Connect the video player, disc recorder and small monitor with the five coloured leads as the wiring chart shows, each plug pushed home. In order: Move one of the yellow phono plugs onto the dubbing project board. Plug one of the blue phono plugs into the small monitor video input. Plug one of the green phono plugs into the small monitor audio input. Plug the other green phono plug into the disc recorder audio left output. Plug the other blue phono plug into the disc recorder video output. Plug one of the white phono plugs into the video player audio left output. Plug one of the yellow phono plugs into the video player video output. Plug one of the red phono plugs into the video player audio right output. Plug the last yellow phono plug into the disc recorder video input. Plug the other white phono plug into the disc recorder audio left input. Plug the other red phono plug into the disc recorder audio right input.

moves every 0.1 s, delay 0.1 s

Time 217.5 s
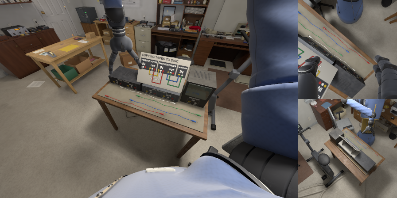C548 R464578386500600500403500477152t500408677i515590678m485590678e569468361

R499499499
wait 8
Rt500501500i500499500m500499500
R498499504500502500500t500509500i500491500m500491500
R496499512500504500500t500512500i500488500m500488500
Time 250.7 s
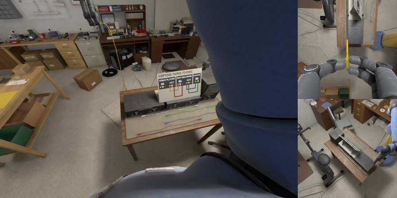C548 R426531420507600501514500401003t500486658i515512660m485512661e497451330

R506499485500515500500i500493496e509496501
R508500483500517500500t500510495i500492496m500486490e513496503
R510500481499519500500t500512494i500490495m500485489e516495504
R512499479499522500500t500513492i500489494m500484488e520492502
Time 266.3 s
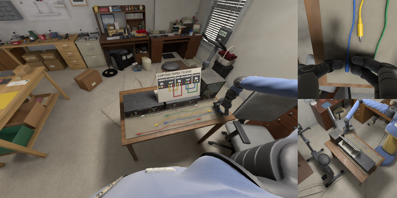C548 R666695388512599503478499598016t500480659i515519661m485518660e685553296

Rt500503500i500494500m500495500
Rt500503500i500495500m500495500
Rt500504500i500494500m500494500
Rt500504500i500494500m500494500
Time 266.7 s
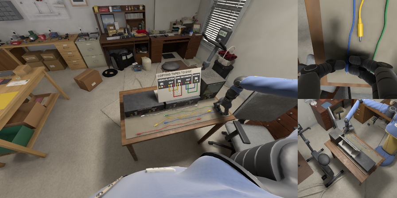C548 R666695388512599503478499598006t500485659i515512661m485513660e685553296

Rt500500499i500499499m500498498
Rt500502497i500500498m500497497
hold
Rt500504498i500498499m500496498
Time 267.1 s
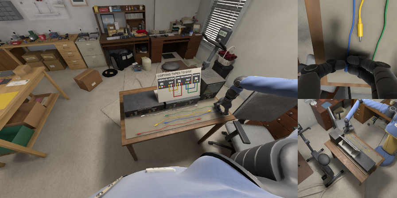C548 R666695388512599503478499598003t500485659i515509660m485512661e685553296

Rm500495498
hold
hold
hold
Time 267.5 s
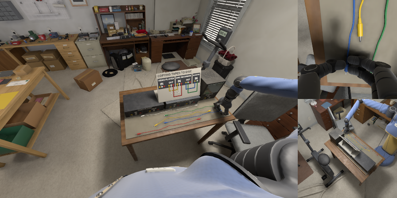C548 R666695388512599503478499598003t500485659i515509660m485512661e685553296

R499497499
hold
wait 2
R500497498t500507496i500495497m500492495
R500494498500499499500t500512493i500491495m500488493
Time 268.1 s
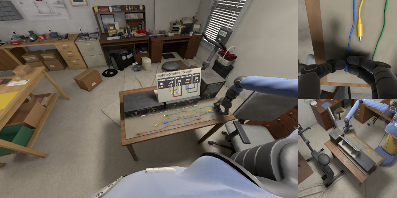C548 R666695388512599503478499598003t500485659i515509660m485512661e685553296

R499490499500498499500t500516490i500488493m500485490
R499487499500495500500m500485491
R499485499500488500500t500517489
R498484499500481500500i500488493m500484491
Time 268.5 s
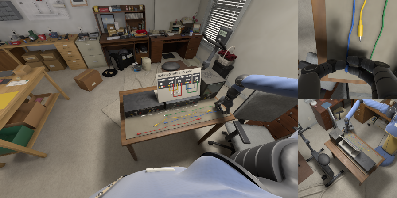C548 R666691388512599504471499596002t500485659i515508660m485512661e685552294

R496484501499476500500
R492484504499472500500
R485487509500471501500
R481489513500472501500
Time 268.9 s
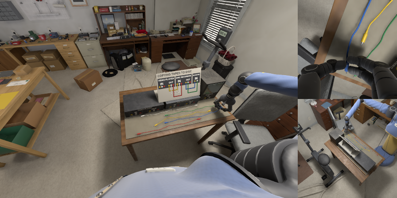C548 R664684390509599508437500578002t500486659i515508660m485512661e687552290

R479491515500472500500
R478493516500471500500
R482497515500471500500
R487501513499472500500
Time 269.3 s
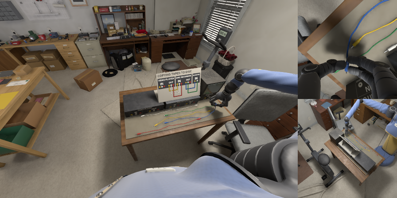C548 R655681397505599511410500543002t500486659i515508660m485512661e686552293

R490505513499472500500e494498518
R490506514500471501500e494497518
R492505513501472500500
R492505511501475500500
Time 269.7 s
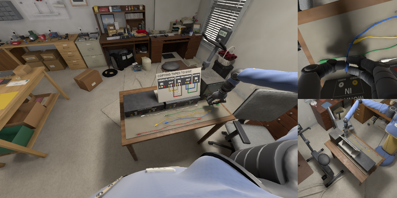C548 R650684404500599511400500499002t500486659i515508660m485512661e683551300

R495504508500481500500
R496501505500488500500
R497499501500494500500
Rt500514491i500490494m500486492
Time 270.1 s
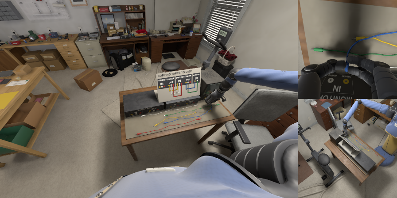C548 R648686407497599510403500474002t500486659i515508660m485512661e681551305

Rt500513492i500492495m500487493
hold
R500499499
R499499500
R497499505500502500500
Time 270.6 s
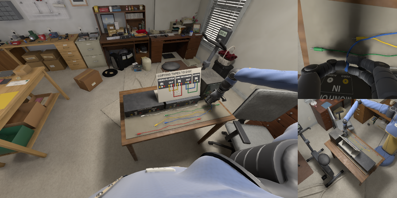C548 R648686407497599510404500473002t500486659i515508660m485512662e681551305

R495500511500504500500
R495500513500503500500
R496498512
R498497508
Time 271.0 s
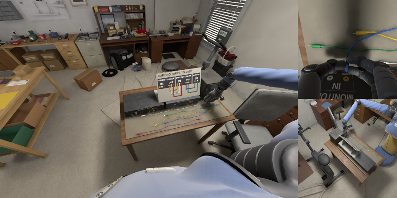C548 R647687411497599510403500477002t500486659i515508660m485512662e679551310

R497498505
R497498505
R498498505
Ri500491495
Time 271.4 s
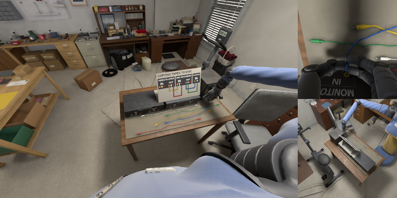C548 R646687415498599510403500477002t500486659i515508660m485512662e677551313

R498498503t500515491i500490494m500485492
Rt500516490i500488493m500484491
Rt500517489i500488492m500483490
hold
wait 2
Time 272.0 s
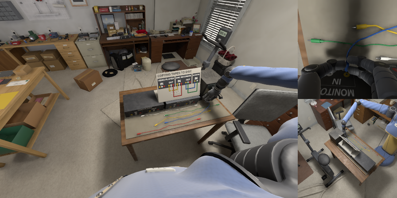C548 R646687415498599510403500477002t500486659i515508660m485512662e677551314

hold
R499498499
R500498496501500500500
R500499495505500501500
R500498495509500502500t500514491i500490494m500485492
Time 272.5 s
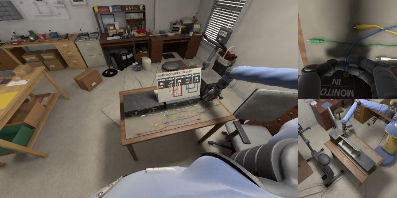C548 R646687414497599512403500477002t500486659i515508660m485512662e678551312

Rt500513492m500486493
Rt500515491m500485492
R499498500501501500500t500513492i500491495m500487493
hold
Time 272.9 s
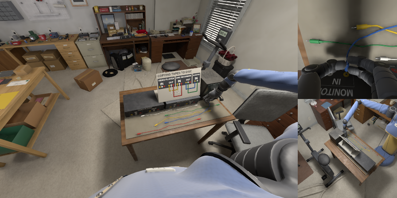C548 R646687414496598519403500478002t500486659i515508660m485512662e681552306

hold
hold
hold
R499498500
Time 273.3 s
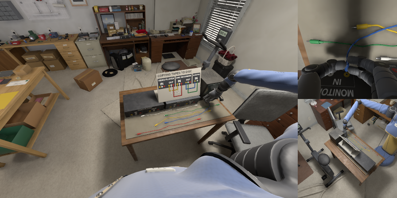C548 R646687414496598519402500478002t500486659i515508660m485512662e681552305

R498498501
R498498502
R499498503
R499498503
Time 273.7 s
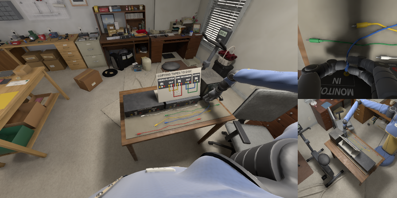C548 R646687415496598519402500478002t500486659i515508660m485512662e681552306

R498498504t500514491i500490494m500486492
Rt500515490i500489493m500484491e497497508
Rt500517489i500488492m500483490
Ri500487492
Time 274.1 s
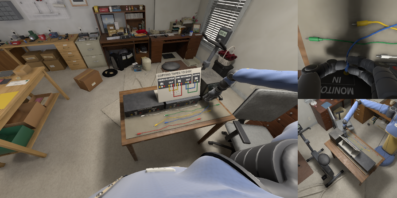C548 R646687416496598519402500478002t500486659i515508660m485512662e680551307

hold
hold
R499498504
R498498507
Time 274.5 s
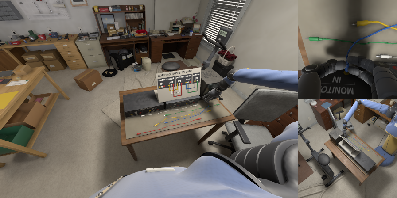C548 R646687416496598519402500478002t500486660i515508661m485512662e680551307

R497499507
R497498508
R498498509
R498498508
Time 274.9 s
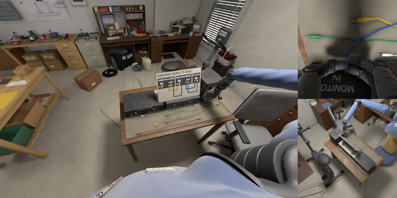C548 R645687418496598519402500478001t500486660i515508661m485512662e679551310

R498498506
hold
R499498503
R499498501
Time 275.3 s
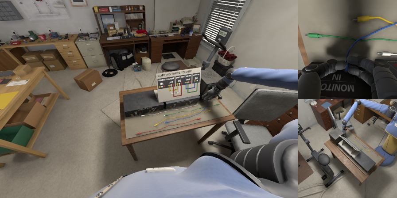C548 R645687419496598519402500478002t500486660i515508661m485512662e679551311

hold
R499498501
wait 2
Rt500515490i500490493m500485491
Rt500506494i500499496m500494495
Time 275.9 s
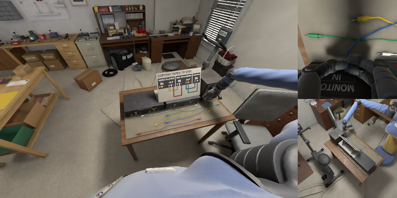C548 R645687418496598519402500478001t500486660i515508661m485512662e679551310

Rt500495499i500510499m500505498
Rt500491501i500512500m500509499
Rt500489502i500513501m500510499
Rt500494500i500507501
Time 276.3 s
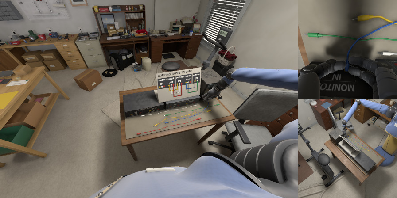C548 R645687418496598519402500478011t500482659i515515659m485516660e679551310

Rt500499499m500505500
hold
hold
R500498498
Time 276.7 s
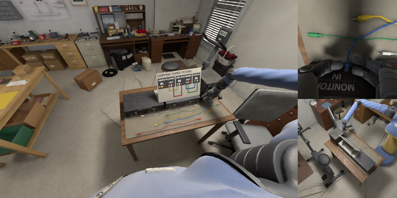C548 R645687418496598519402500478023t500477659i515522660m485523660e679551310

R500496497
R500495497m500499501
R500492495500501500500m500498500
R501487493500503500500m500498500
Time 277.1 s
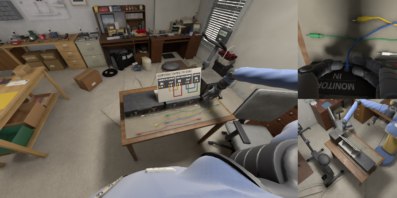C548 R646686418496598519402500478023t500477659i515522660m485523660e679550309

R504485490499508500500
R507485487499516500500
R509487484499522500500
R509489483499525500500
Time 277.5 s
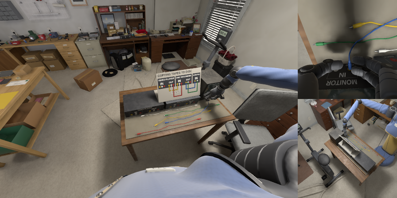C548 R648680413499598519400500496022t500477659i515522660m485522660e682550303

R510491483498527500500
R511491483498528500500
R512493486498528500500
R513496489498528500500
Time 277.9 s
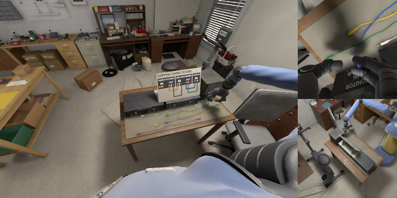C548 R654677406506599516407500538022t500477659i515522660m485522660e684551298

R514500494499528500500
R515505498499528500500e496498513
R516507501499527500500e494497517
R516506503499527501500
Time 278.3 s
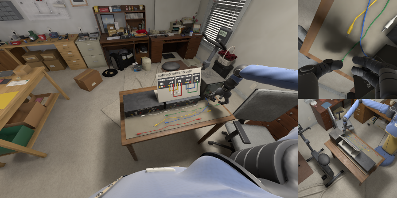C548 R660679404511599510432500573022t500477659i515522660m485522660e683551299

R516506503499527501500
R515507503499526500500
R512505504500522500500
R508503503500515500500
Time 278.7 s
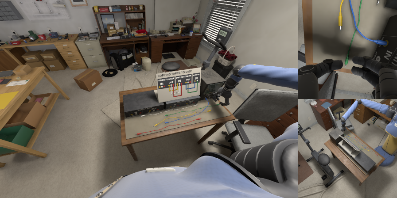C548 R668683406512599504466500594022t500477659i515522660m485522660e681551305

R504501501500508500500
R501499499500503500500
hold
hold
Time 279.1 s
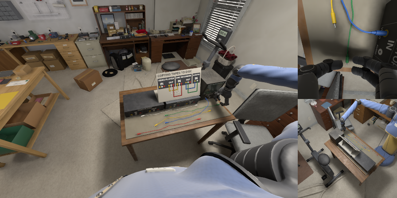C548 R670684407512599502477500597022t500477659i515522660m485522660e680551308

hold
R499504499
R499511499
R499516499
R499518498
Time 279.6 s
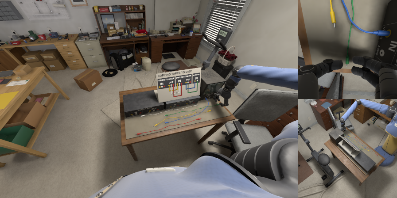C548 R670686407512599502477500597022t500477659i515522660m485522660e679552309

R499515498501500500500
R499511499
R499508499e496501508
R499504499
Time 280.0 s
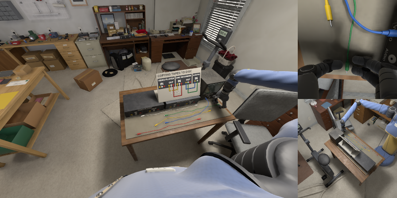C548 R669694407512599503477500597022t500477659i515522660m485522660e678554311

R499501499
hold
hold
R499498498t500504500i500497501m500496500
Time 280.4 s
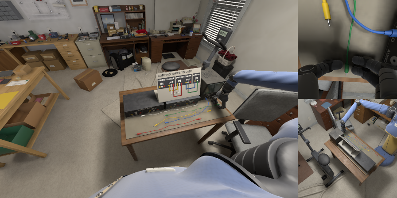C548 R670695407512599503477500597022t500477659i515521659m485522660e678553312

R499496499t500505500i500496501m500495500
Rm500495500
Rt500503500i500495500m500495500
R499497498t500503500i500495500m500495500
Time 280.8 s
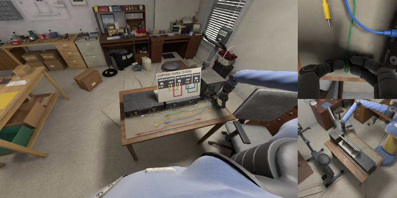C548 R669695407512599503477500597013t500482659i515517660m485517660e678553312

Rt500503500i500495500m500495500
Rt500504500i500495500m500495500
Rt500504500i500495500m500495500
Rt500499500i500495500m500499500
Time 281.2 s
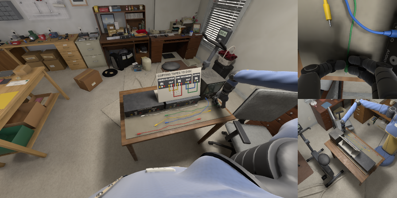C548 R669695407512599503477500597004t500485659i515511660m485512661e678553312

Rt500501498i500500499m500498498
Rt500503497i500500498m500497497
Rt500504498i500499499m500496498
hold
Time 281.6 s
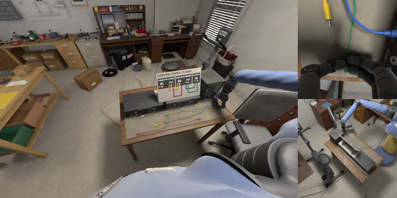C548 R669695407512599503477500597003t500485658i515510659m485512660e678553312

Rt500505498i500497499m500494498
R499497499t500510494i500493496m500491495
R499494499t500515491i500489494m500486493
R500491499500498500500t500516490i500488493m500485491
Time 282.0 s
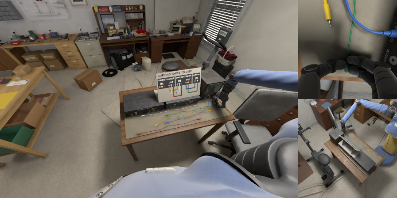C548 R669694407512599503477500597002t500486659i515508659m485512661e678553311

R500488499500495500500t500516490m500484491
R499485498500488500500i500491494m500485491
R499484497500481500500t500512493i500493496m500487493
R498485496501476500500t500513492m500486493
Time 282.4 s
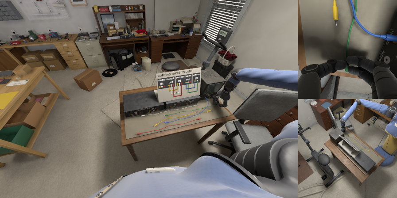C548 R669689407511599505464500593001t500486659i515507659m485513662e679552309

R497485495501472501500t500514491i500491495m500485492
R493485491500471501500t500516490i500490494m500484491
R490486488500472501500t500517489i500489493m500483490
R489490489500472501500
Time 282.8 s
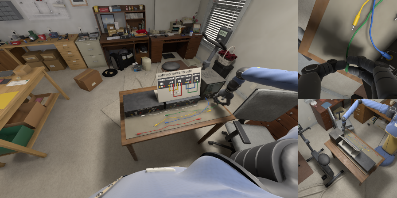C548 R667683404508599510429499570001t500486659i515507659m485513662e683551300

R489494494500471501500
R491500501500471501500
R492504508500472501500e496498512
R494505511500472500500e494498517
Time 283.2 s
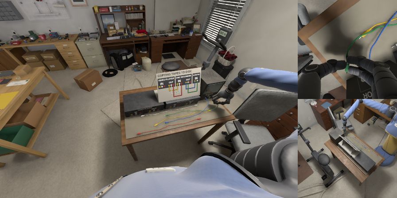C548 R663683403502599512405498532001t500487659i515507659m485513662e685552296

R494504512500471500500e494498518
R494505510500473501500
R495503511500475501500
R497503507500481500500
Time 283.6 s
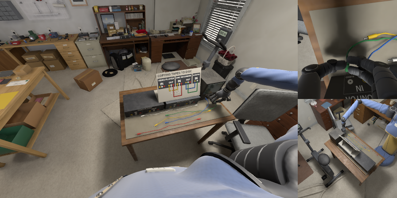C548 R661686409496599511401497490001t500487659i515507659m485513662e682551302

R497501504500488500500
R498499501500494500500t500516490i500490494m500484491
Rt500512493i500492496m500486493
hold
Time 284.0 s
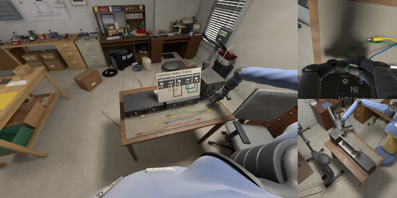C548 R660687411494599509404497473001t500487659i515507659m485513662e681551306

Rt500513492
R499498499501500500500
R499499501504501501500
R498499502508502502500
R498498503510503503500t500514491i500491495m500485492
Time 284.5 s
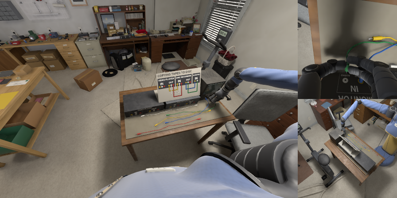C548 R660687411494599512403497474001t500487660i515507660m485513662e681551304

R498498504510503503500t500515490i500490494m500484491
R497498506t500517489i500489493m500483490
R497498508t500518488m500482489
R497499508501500500500t500516489m500483490
